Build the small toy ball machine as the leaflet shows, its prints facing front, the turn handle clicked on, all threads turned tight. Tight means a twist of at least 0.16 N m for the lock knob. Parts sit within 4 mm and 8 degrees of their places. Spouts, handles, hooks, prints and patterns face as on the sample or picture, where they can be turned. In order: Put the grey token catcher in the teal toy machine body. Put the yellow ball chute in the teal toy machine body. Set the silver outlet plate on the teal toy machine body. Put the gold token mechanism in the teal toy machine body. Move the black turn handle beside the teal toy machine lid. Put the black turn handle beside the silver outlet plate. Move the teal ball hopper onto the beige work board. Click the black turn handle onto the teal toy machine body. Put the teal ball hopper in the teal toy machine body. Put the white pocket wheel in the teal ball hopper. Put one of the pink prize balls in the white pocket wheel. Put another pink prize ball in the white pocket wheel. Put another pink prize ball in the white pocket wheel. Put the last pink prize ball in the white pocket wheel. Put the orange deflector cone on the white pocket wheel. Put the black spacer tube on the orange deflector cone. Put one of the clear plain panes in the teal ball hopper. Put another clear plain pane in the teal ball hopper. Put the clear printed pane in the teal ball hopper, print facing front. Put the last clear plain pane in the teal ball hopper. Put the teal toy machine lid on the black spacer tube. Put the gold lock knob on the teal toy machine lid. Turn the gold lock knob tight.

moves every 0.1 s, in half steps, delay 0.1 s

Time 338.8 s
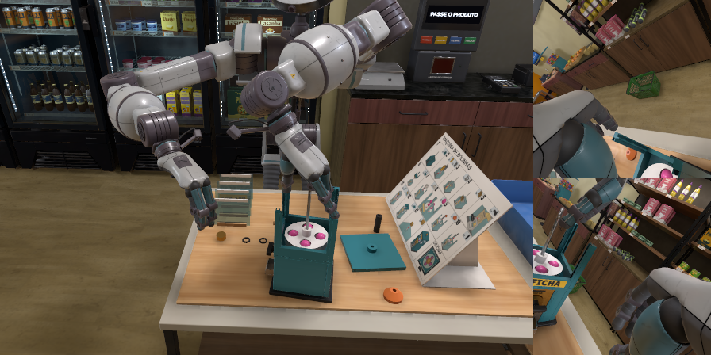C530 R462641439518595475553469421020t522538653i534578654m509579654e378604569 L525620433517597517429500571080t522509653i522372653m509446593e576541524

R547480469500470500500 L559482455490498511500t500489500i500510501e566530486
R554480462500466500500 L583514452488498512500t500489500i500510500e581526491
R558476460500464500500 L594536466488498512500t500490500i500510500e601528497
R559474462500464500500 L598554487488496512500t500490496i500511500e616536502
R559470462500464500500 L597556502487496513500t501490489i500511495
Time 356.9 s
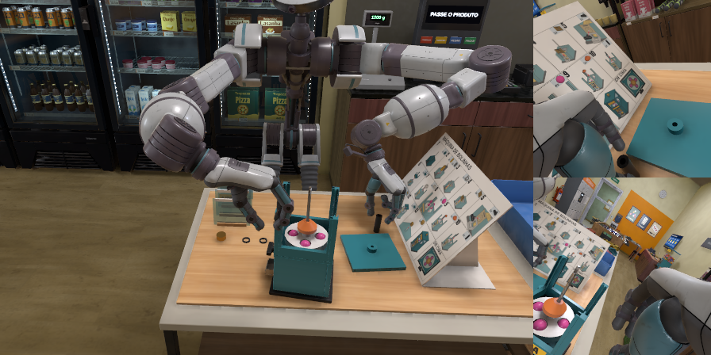C530 R501624414530595497595469490020t522538653i534578654m509579654e440596522 L589676495489599487424500565020t521471653i523413655m509446593e673580557

hold
hold
L500500500t500498500i500502500
Lt500495500i500506500
Lt500495500
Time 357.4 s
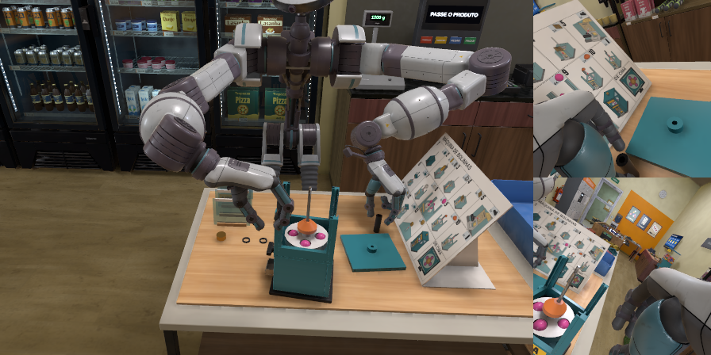C530 R501624414530595497595469490020t522538653i534578654m509579654e440596522 L589676495489598487424500565018t521469653i523415655m509446593e674580557

Lt500495500i501506500
Lt500496500i501506500
Lt500496500i501506500
Lt500496500i501506500
Lt500495500i501506500
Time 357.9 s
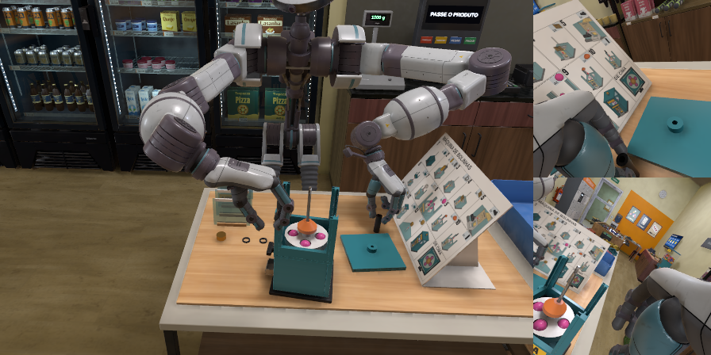C530 R501624414530595497595469490020t522538653i534578654m509579654e440596522 L589676495489598487424500565006t522462653i524425655m509446593e674580557

Lt499495500i500505500
Lt500498499i500502499m500500499
Lt501495498i501505498m500500497
Lt501491497i501509497m500501496
Li501509497m500501496
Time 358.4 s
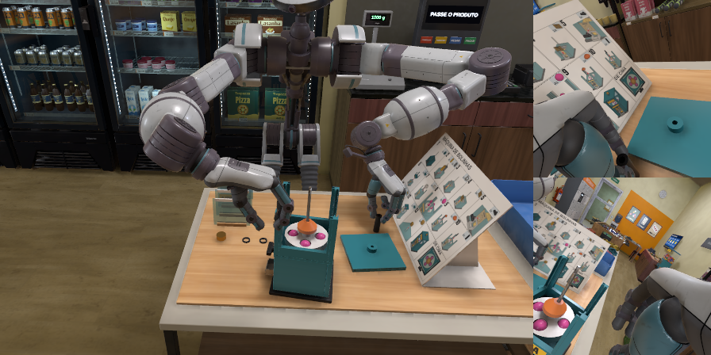C530 R501624414530595497595469490020t522538653i534578654m509579654e440596522 L589676495489598487424500565003t521460653i524427655m509446591e674580557

Lt501491498i501510497m500500496
Lm500500496
Lm500500496
Lm500500496
hold
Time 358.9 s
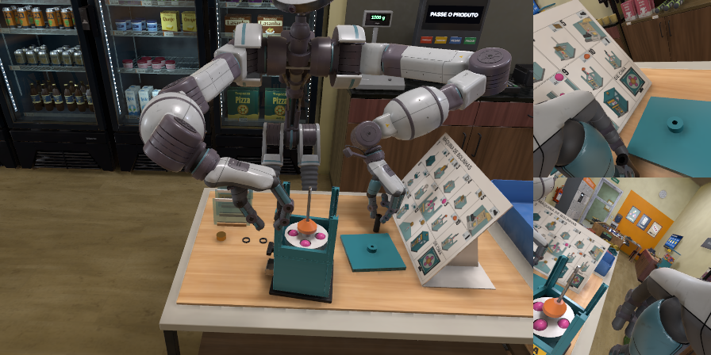C530 R501624414530595497595469490020t522538653i534578654m509579654e440596522 L589676495489598487424500565003t521460653i524427655m509446585e674580557

Lm500500496
L500496500
L499484498500502500500
L496466498500504500500m500499498
L490446487500506500500
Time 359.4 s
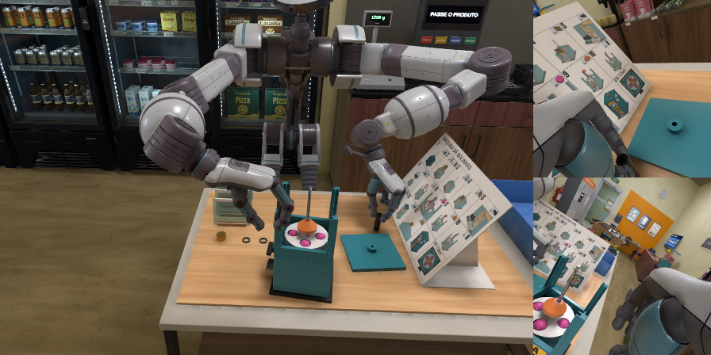C530 R501624414530595497595469490020t522538653i534578654m509579654e440596522 L589674495489598487424500565003t521460653i524427655m509446581e674580558

L482430478500508500500e496460500
L470418462500512500500m500499499
L459410452502514499500
L452412445502514499500e471456475
L452414440500514500500e467452476
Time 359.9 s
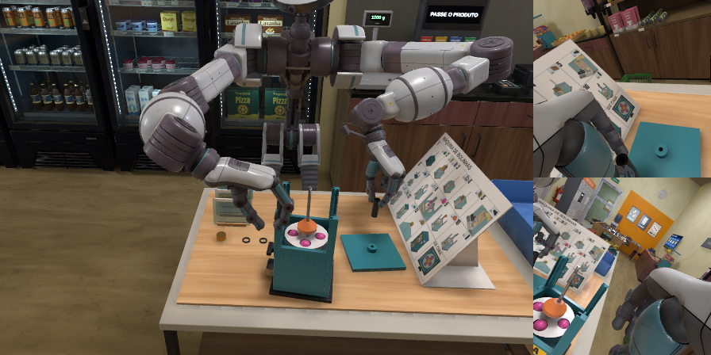C530 R501624414530595497595469490020t522538653i534578654m509579654e440596522 L582654487488599488431500572004t521460653i524427655m509445579e672571557

L451416439498514501500e464452475
L451418439498514501500
L447416436497514499500
L445424437498514501500
L444422435498514501500e452464471
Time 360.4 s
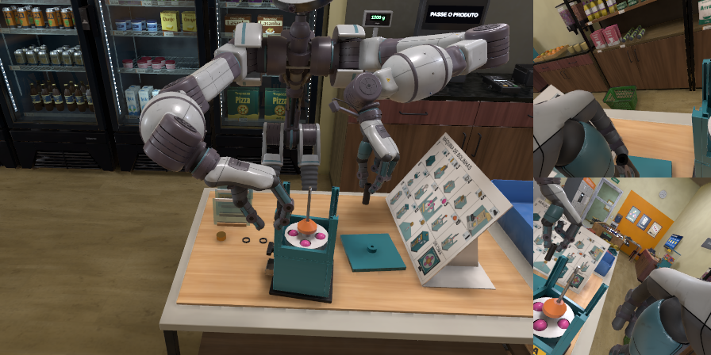C530 R501624415530595497595469490020t522538653i534578654m509579654e440595522 L569633471487599490440501580004t521460653i524427655m509444579e662560550

L446420434498514501500e451460474
L444422438498514501500e451466474
L441422438497514502500e448468473
L438426440498514501500
L434428442498514501500
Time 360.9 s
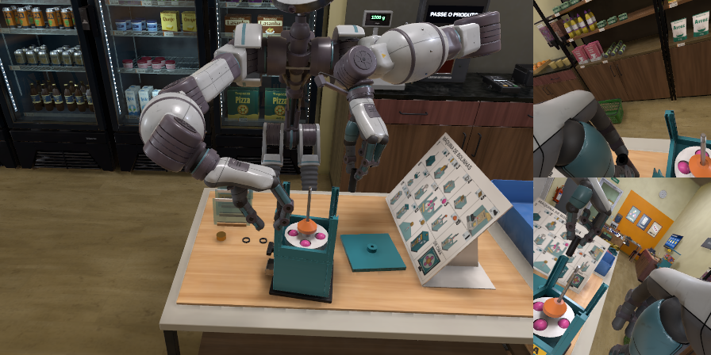C530 R501624414530595497595469490020t522538653i534578654m509579654e440596522 L554613454485598491451501587004t521460653i524427655m509444579e650551543

L426436447498512501500
L418444454497512499500e429478468
L414464470497512499500e431480472
L421486485498512501500e443490476
L443508495498508501500
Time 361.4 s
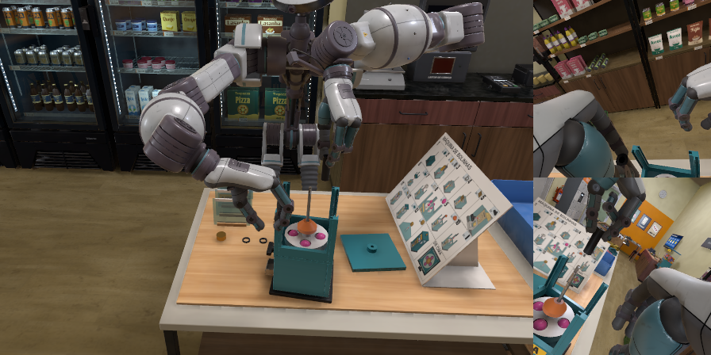C530 R501624414530595497595469490020t522538653i534578654m509579654e440596522 L534599443484598492461501592004t521460653i524427655m509444579e632545534

L470520497498506501500
L490518499
L500508500
hold
Lt502490498i501509498
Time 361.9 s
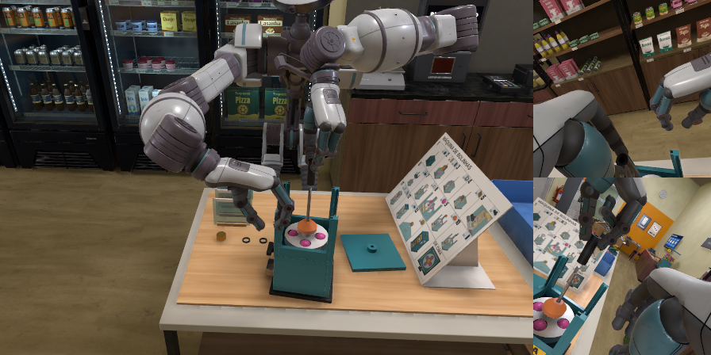C530 R502624414530595497595469490020t522538653i534578654m509579654e440596522 L528602442483598492465501594004t521460653i524427655m509444579e627546532

hold
hold
L499506498
L500512500
L500512500502500499500
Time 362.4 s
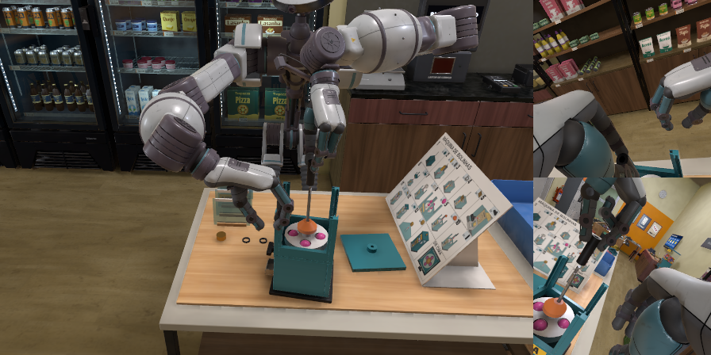C530 R501624414530595497595469490020t522538653i534578654m509579654e440596522 L527603442483598492465501594003t522459653i524427656m509445579e627546531

L500510500
L500512500
L500518500
L500520500
L500520500
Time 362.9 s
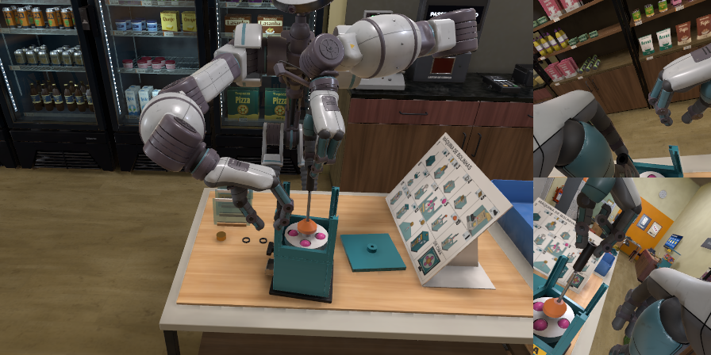C530 R501624414530595497595469490020t522538653i534578654m509579654e440596522 L528606443484598493465501594003t522459653i524427656m509445579e627548531

L500516500
L500514500e500500500
L500512500
L500510500
L500508500
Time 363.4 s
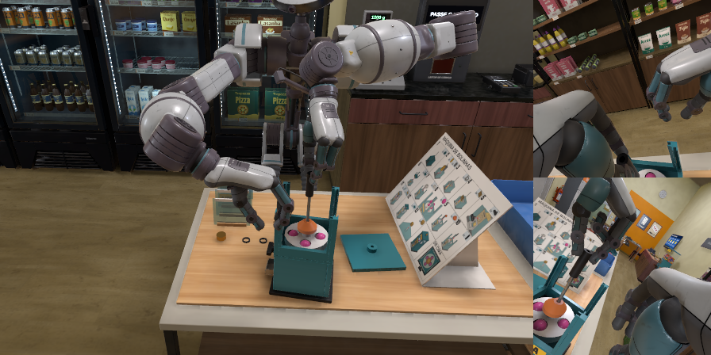C530 R501624414530595497595469490020t522538653i534578654m509579654e440596522 L527610442484598493465501594003t522459653i524427656m509445579e627550530

hold
hold
hold
L501514502
L501530502498500501500
L500550500
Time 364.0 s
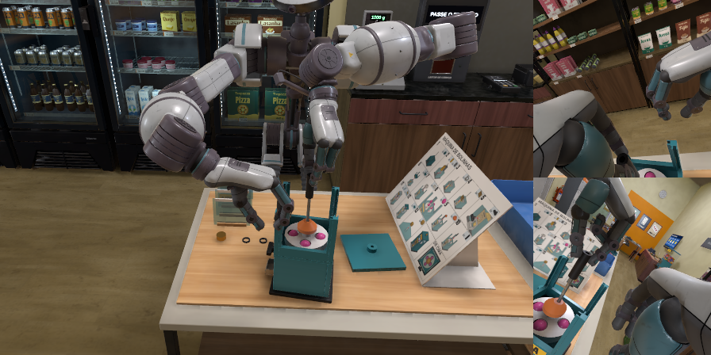C530 R501624414530595497595469490020t522538653i534578654m509579654e440596522 L527612443484598493465501594003t522459653i524427656m509445579e627550530

L500558500497500499500e500522493
L498562501497500499500e500522493
L498552501e501520495
L500536500497500499500
L501526502
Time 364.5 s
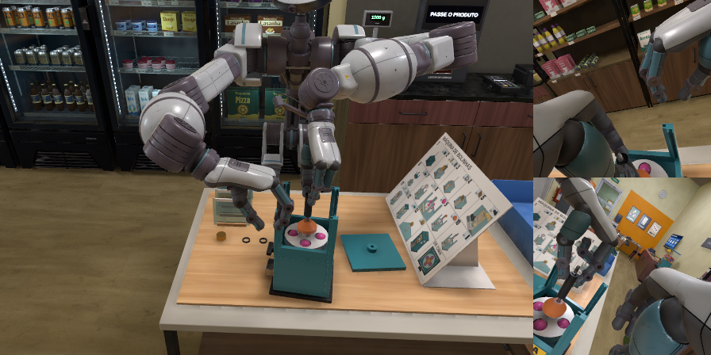C530 R501623414531595497595469490020t522538653i534578654m509579654e440595522 L527625442484598491465503594003t521460653i524427655m509445579e627556528

L500506500498500501500
hold
L501502502
hold
Lt501494498i501507497
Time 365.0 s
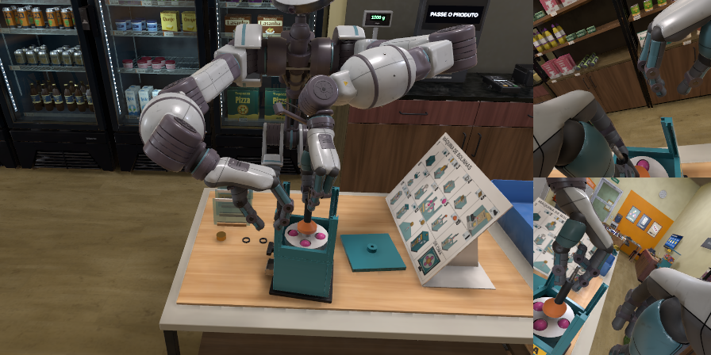C530 R501624414530595497595469490020t522538653i534578654m509579654e439596522 L528628443484598490465504593003t522460653i524427655m509445579e628558528

Lt500498499i500503499
Lt500501500i500499500
hold
Lt500501500i500499500
Li500499500
Lt500503500i499497500
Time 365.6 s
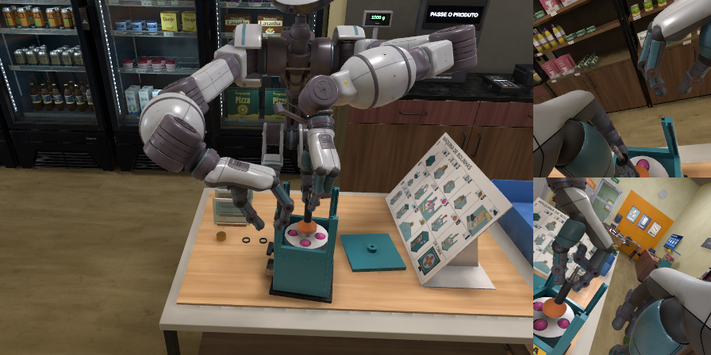C530 R501624414530595497595469490020t522538653i534578654m509579654e439596522 L528628443484598490465504593006t521461653i524425655m509445579e628558528

Lt500506500i499492500m500501503
Lt500506500m500500505
Lt500503500m500503507
Lm500501508
Lt500499500i500500499m499499505
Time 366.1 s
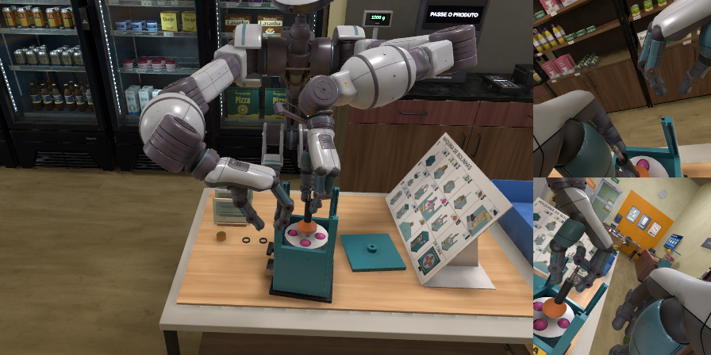C530 R501624414530595497595469490020t522538653i534578654m509579654e439596522 L528629443484598490465504593015t521467653i523417655m509446584e628558528

Lm499499505
hold
Lm500500503
Lm500500502
hold
Lm500500501
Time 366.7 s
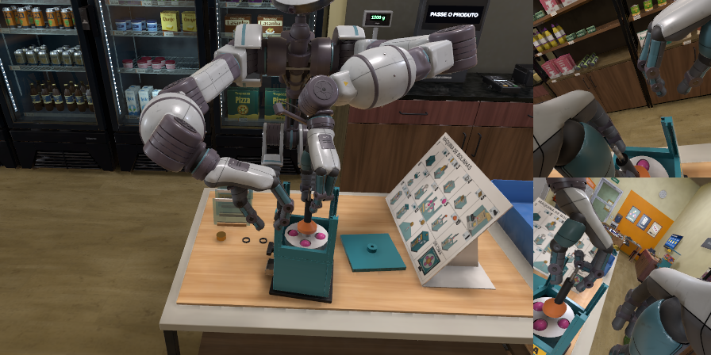C530 R501624414530595497595469490020t522538653i534578654m509579654e439596522 L528629443484598490465504593014t521466653i523417655m508446592e628558528

hold
L500492500
L500482500
L499468498
L500466500
L500476500e498484504
L500492500
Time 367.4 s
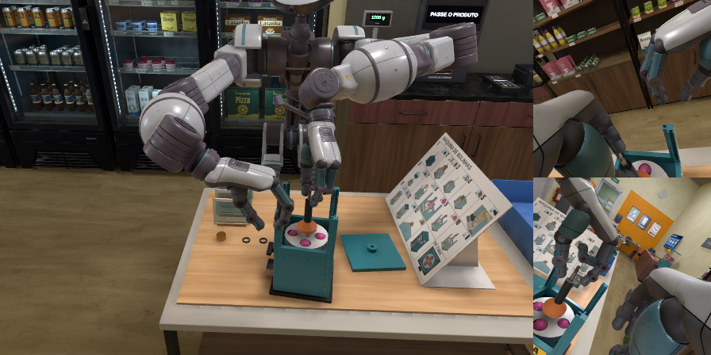C530 R501624414530595497595469490020t522538653i534578654m509579654e439596522 L528623443484598490465504594014t521466653i523417655m508446592e628556528

hold
hold
hold
L500498500
hold
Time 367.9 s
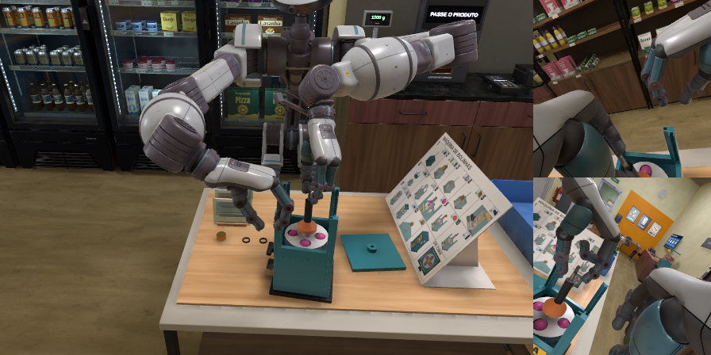C530 R501624414530595497595469490020t522538653i534578654m509579654e440596522 L528622443484598490465503593014t521466653i523417655m508446592e628555529

L500498500
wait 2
L500500500
hold
R498500504501504497500 L500488500t500496500i500502500
R493500511499510494500 L500468500t500495500i500504500
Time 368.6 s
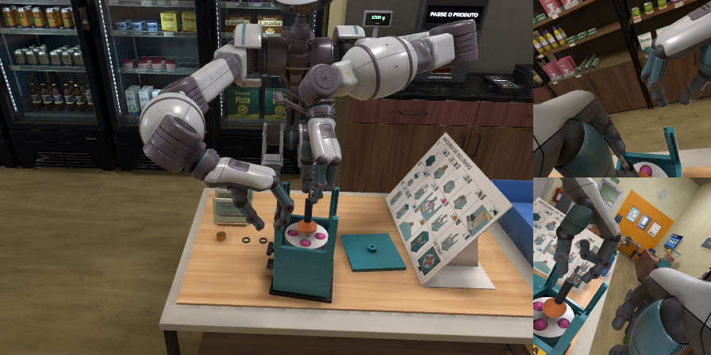C530 R501624414530595497595469490020t522538653i534578654m509579654e440596522 L528622443484598490465504593014t521466653i523417655m508446592e628555529

R486502520499514491500 L498450513t500495500
R482500528497518488500 L495446538500502500500i500504500e513466518
R480500533497524483500 L491458566500504500500t500497499i500502499
R479500539496528482500 L489480589500504500500t501494499i501505499m500500497
R481502542495528480500 L481508600501504502500t500501500i500501500m500500501e520490514
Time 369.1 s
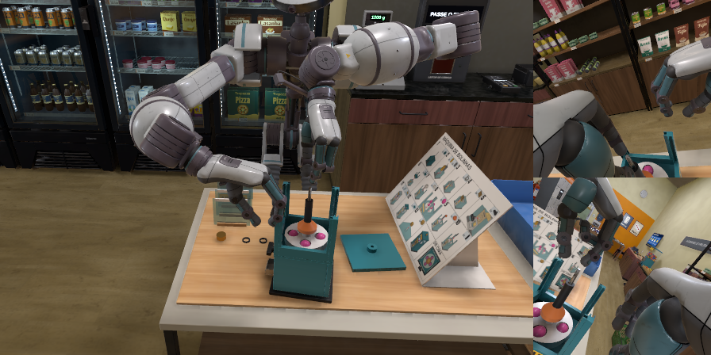C530 R498624419537592490590462478020t522538653i534578654m509579654e422604530 L527611449483598490466504594006t521461653i523422654m508446592e630549532

R480502540493528481500 L473522598501504502500t500499500i500501500m500500501e512492509
R481502535492526484500 L466530593501504502500t500496499i500504499m500500498e498496501
R484504531493522485500e435522556 L457538591503506501500t500502501i500499501m500500501e486502492
R487502524494516487500 L454540589503506501500t500503501e476504487
R490502518497512490500 L451544586501504502500e471506483
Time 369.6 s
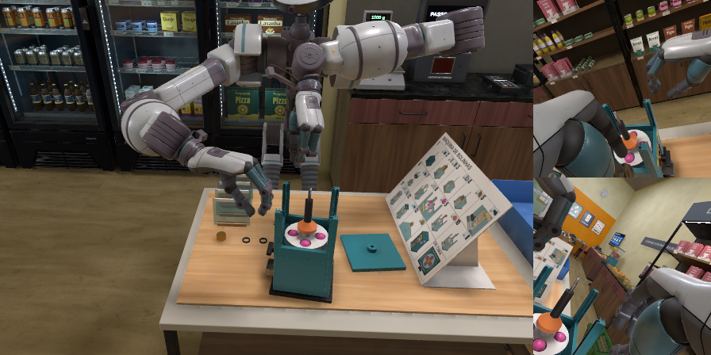C530 R494624428546585475576448460020t522538653i534578654m509579654e400614547 L519616474481598490470504595000t522457652i524426654m508446591e632547533

R496504512 L448546583501504502500t500502500e459508478
R500502504499502498500 L446546580503504501500e452510475
R500500500 L445546578503506501500e448508476
L445548578501506502500e442514474
L445546578501504502500e437518473
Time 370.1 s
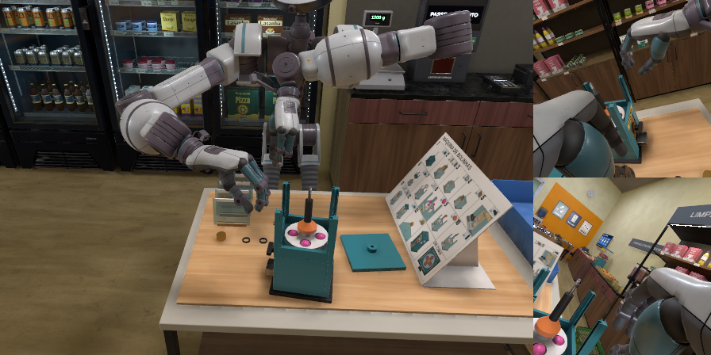C530 R493624430548583471571444457020t522538653i534578654m509579654e395615552 L505628496480597491473503596006t521461653i524423655m508446593e621549528

L442546578501504502500e431522472
L443548576501504502500e428520474
L443548576501506502500e418522477
L442548575501506502500e418528477
L441548576e414530478
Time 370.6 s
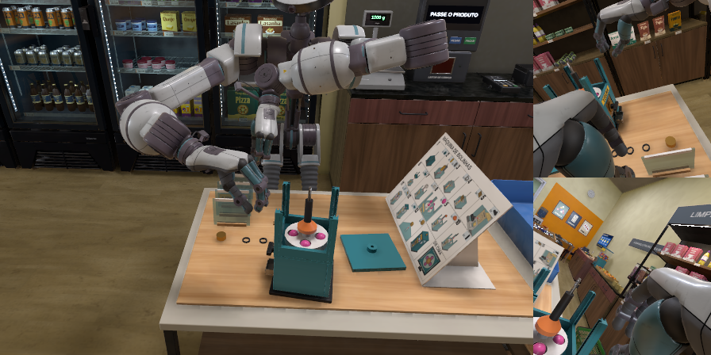C530 R493624430548583471571444457020t522538653i534578654m509579654e395616552 L491640516478597492477503597006t521461653i524423655m508446593e603554521

R500502500 L444546574501504502500e411528481
L448540569501504502500e414526489
L458536558501504502500e430528493
Re501498502 L467528546e443524495
L477516528499502503500
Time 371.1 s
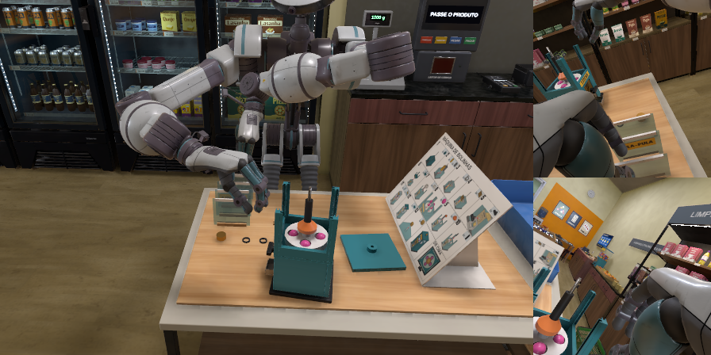C530 R492623430548583471571444457020t522538653i534578654m509579654e395614552 L476652535476597493481502598006t521461653i524423655m508446593e578562518

L492518517
hold
hold
hold
hold
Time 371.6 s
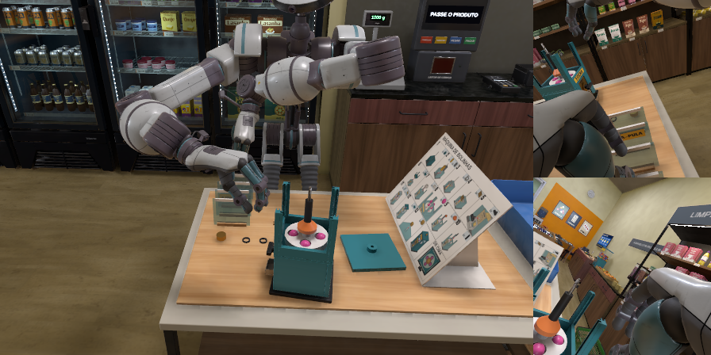C530 R493624430548583471571444457020t522538653i534578654m509579654e395616552 L474654538475597493482502598006t521461653i524423655m508446593e576564517

hold
L500502500
hold
hold
hold
L505518504
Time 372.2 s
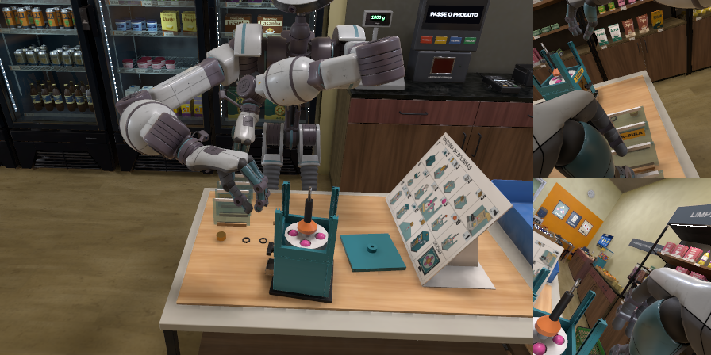C530 R493624430548583471571444457020t522538653i534578654m509579654e395616552 L474654538475597493482502598006t521461653i524423655m508446593e576564517

L510536508
L510550508
L505550504e496550493
L501544502e502558492
L500530500e506552494
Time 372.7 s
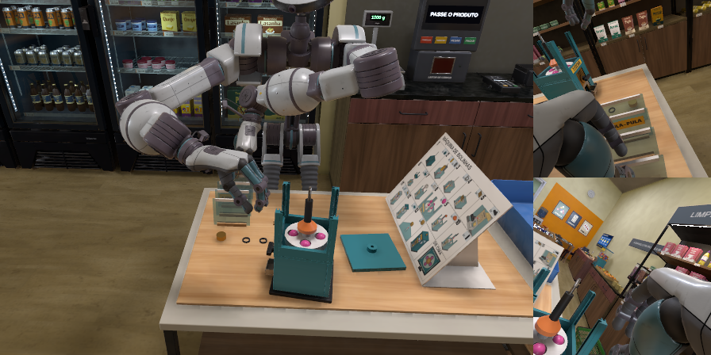C530 R493624430548583471571444457020t522538653i534578654m509579654e395616552 L476664539475597493482502598006t521461653i524423655m508446593e575572516

L502514499e505530497
hold
L500500500
hold
Lt500498500i500503500
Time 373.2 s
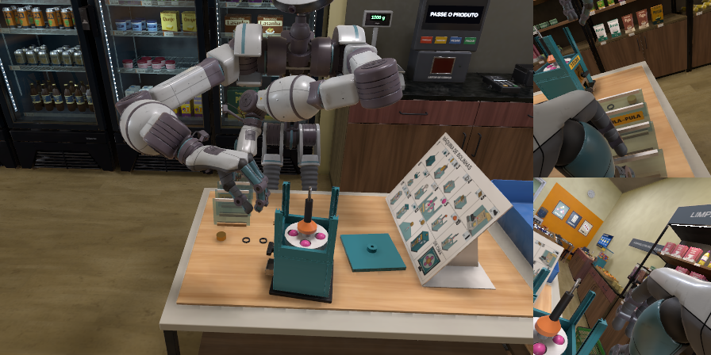C530 R493624430548583471571444457020t522538653i534578654m509579654e395616552 L476667539475597493482502598006t521461653i524423655m508446593e576579515

Lt500494500i500506500
hold
Lt500495500i501506500
Lt500495500i501506500
Lt500495500i501506500
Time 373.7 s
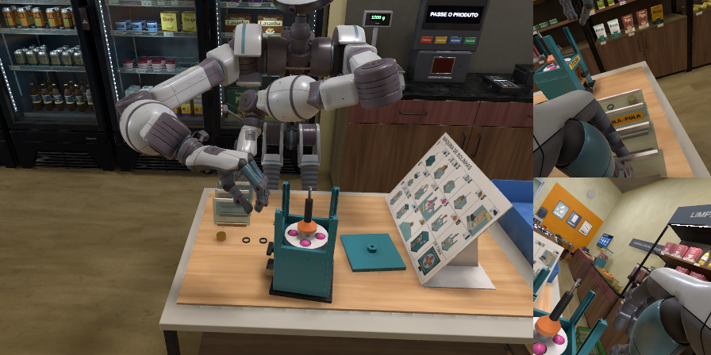C530 R493624430548583471571444457020t522538653i534578654m509579654e395616552 L476667539475597493482502598000t522455653i524430655m508446593e576579515

Lt500495500i501505500
Lt500497499i501505498m500499499
Lt500493497i501510496m500500497
Lt501486495i502513495m500501496
Lt502483494m500500496
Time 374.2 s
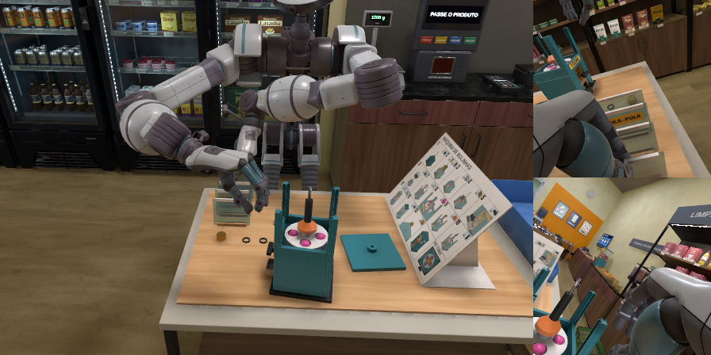C530 R493624430548583471571444457020t522538653i534578654m509579654e395616552 L476667539475597493482502598000t521455654i525437654m508446591e576579515

Lt502482494i501509496m500500496
Lt502484494i501508496m500500496
L498498501i502509496m500500496
L500484500
L500466500i501508496m500500496
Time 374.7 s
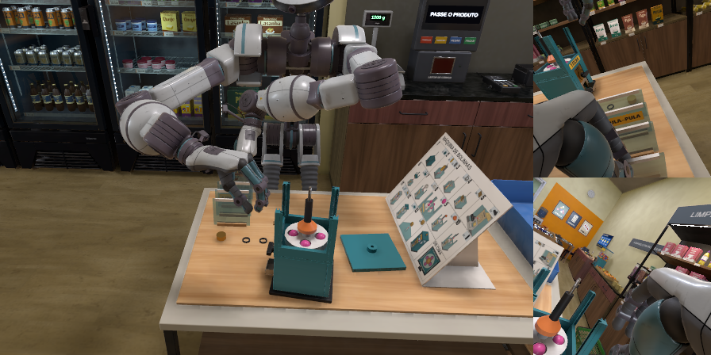C530 R493624430548583471571444457020t522538653i534578654m509579654e395616552 L476667539475597493482502598000t521455653i526437654m508446585e576579515

L502442499e514460503
L504424495502502499500t502483495m500500496e525446506
L510406485502504499500e543436509
L518398472500504500500t503483495m500499498e557436512
L527400460500504500500e570436516
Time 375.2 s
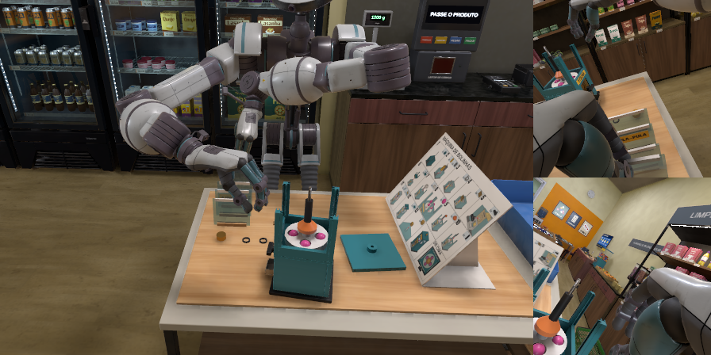C530 R493623430548583471571444457020t522538653i534578654m509579654e395615552 L477648537476597494483502599000t521455654i525438654m509446580e581568516

L534406449500504500500i501507497m500498499e582444516
L541414437500504500500e593452523
L546422430500504500500
L551432422
L553440418500504500500e595482529
